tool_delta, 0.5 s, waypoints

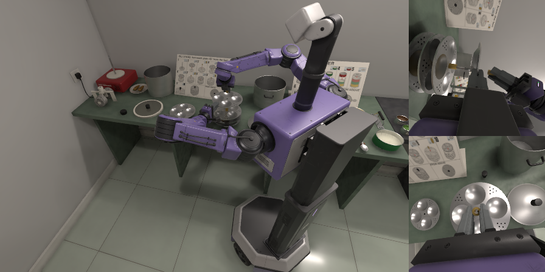R 94 631 1042, 14 85 51, 97 0 -25, 17. L 26 696 990, 52 0 86, 0 -100 0, 3. Base. Camera 871, -4 69 72, 100 6 0

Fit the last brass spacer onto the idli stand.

R500500500500500500483 L500482499500500500497 B500500500
